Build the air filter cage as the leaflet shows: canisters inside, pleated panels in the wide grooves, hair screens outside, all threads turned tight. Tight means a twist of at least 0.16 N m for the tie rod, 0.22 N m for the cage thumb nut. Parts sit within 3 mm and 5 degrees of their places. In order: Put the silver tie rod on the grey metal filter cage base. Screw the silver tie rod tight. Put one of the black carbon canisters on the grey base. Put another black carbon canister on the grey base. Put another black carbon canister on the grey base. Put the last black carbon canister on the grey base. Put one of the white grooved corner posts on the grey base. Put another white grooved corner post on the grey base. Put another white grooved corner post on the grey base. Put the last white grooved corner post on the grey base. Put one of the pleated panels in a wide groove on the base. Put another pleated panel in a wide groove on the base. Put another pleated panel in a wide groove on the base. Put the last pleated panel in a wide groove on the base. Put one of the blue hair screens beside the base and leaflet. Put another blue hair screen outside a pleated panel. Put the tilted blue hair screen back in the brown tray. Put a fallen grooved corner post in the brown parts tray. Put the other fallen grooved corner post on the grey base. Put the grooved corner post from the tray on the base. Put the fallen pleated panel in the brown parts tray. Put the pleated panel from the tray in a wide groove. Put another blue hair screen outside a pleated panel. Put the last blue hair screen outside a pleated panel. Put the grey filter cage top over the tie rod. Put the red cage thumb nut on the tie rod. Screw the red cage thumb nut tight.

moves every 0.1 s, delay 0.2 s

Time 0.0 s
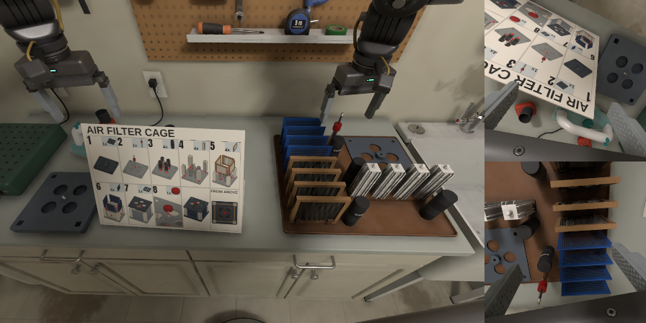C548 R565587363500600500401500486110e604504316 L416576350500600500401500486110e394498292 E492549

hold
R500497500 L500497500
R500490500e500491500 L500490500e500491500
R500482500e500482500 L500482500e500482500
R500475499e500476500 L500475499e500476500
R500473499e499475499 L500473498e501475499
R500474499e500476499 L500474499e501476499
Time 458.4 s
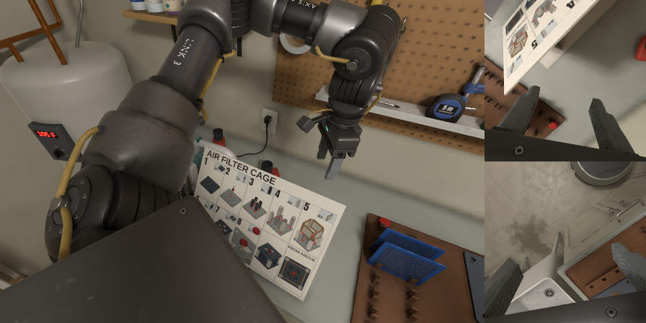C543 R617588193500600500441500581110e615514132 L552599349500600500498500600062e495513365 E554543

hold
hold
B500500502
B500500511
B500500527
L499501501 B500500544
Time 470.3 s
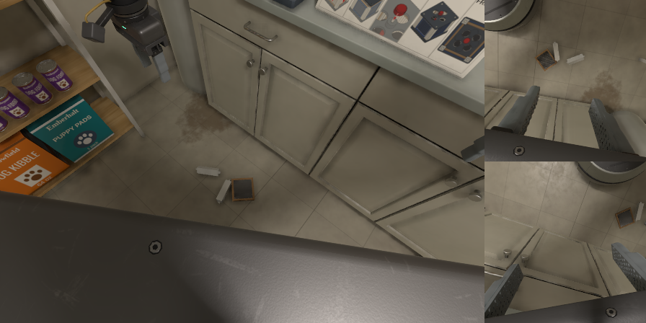C563 R608582292500600500401500515110e650507248 L451592355500600500427500568062e399506326 E509563

R500520500e500520500 L500520500e500520500
R500524500e500523500 L500524500e500523500
R500528500e501526501 L500528500e500526501
R500528500e501526501 L500528500e499526501
R499524500e500524500 L500524500e499524501
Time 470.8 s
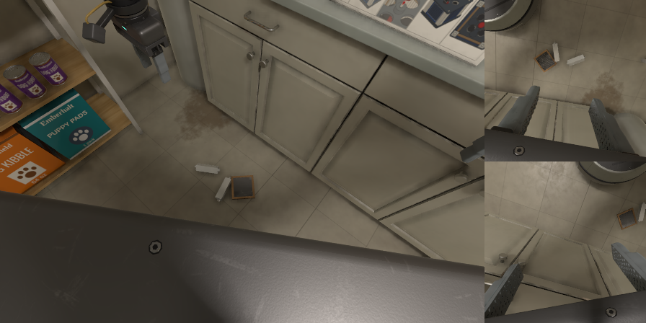C563 R608583292500600500401500515110e650508248 L451593355500600500427500568062e399507326 E509563

R499523500e500523500 L500523500e499523500
R500523500e500523500 L499523500e500523500
R500523500e500523500 L499523500e500523500
R500521500e500522499 L500521500e500522500
R500522500e500523500 L500522500e500523500
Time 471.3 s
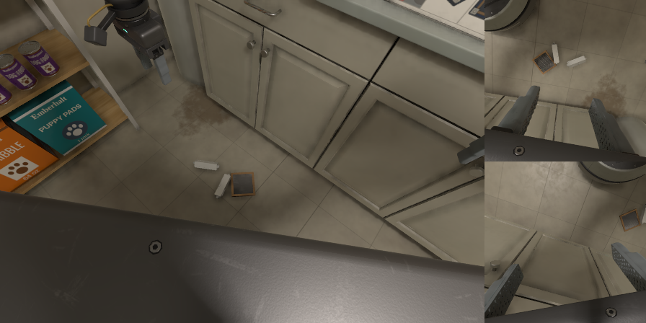C563 R608583292500600500401500515110e650508248 L451594355500600500427500568062e399507326 E509563

R500523500e500523500 L500523500e500523500
R500524500e500524500 L500524500e500524500
R500524500e500524500 L500525500e500524500
R500522499e500523500 L500522499e500523500
R500521499e500522500 L500521499e500522500
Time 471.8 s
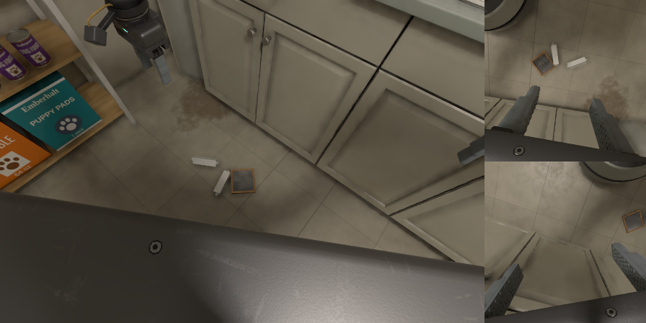C563 R608583292500600500401500515110e650508248 L451594355500600500427500568062e399507326 E509563

R500522500e500522500 L500522500e500522500
R500523500e500522500 L500523500e500523500
R500522500e500522500 L500522500e500522500
R500521500e500521500 L500521500e500521500
R500520500e500521500 L500520500e500520500
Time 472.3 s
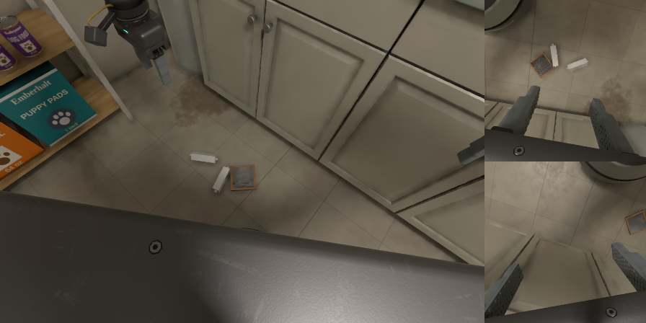C563 R608583292500600500401500515110e650508248 L451594355500600500427500568062e399507326 E509563

R500520500e500521500 L500520500e500521500
R500521500e500521500 L500521500e500521500
R500521500e500521500 L500521500e500521500
R500521500e500521500 L500521500e500521500
R500521500e500521500 L500521500e500521500
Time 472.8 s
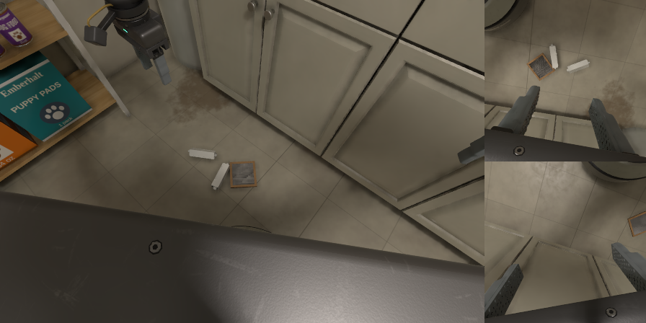C563 R608583292500600500401500515110e650508248 L451594355500600500427500568062e399507326 E509563

R500521500e500521500 L500521500e500521500
R500520500e500521500 L500520500e500521499
R500518500e499520499 L500518500e500520499
R500515500e499518498 L500515500e500517498
R500511499e499513499 L500511500e500512498
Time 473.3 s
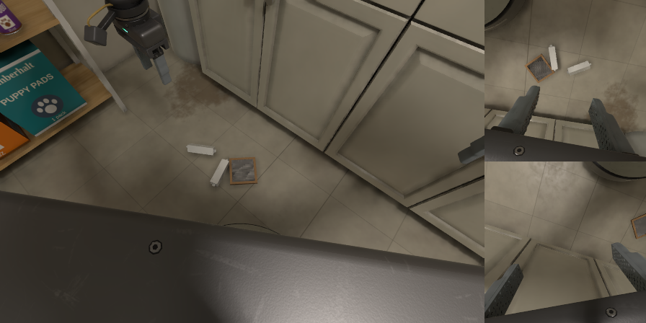C563 R608583292500600500401500515110e650508248 L451593355500600500427500568062e399507326 E509563

R499506499e500507500 L500506500e500507499
hold
R500501500
hold
hold
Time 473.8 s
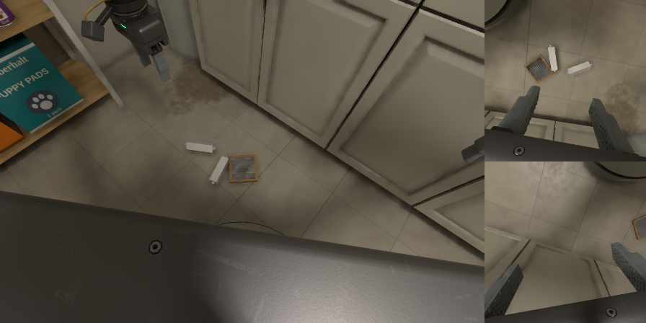C563 R608581292500600500401500515110e650507248 L451592355500600500427500568062e399506326 E509563

hold
R500501500 L500501499
R500504500e500503500 L500504500e500504500
R500508500e500508500 L500508500e500508500
R500512500e500513500 L500513500e500513500
R500517500e500517500 L500516500e500517499
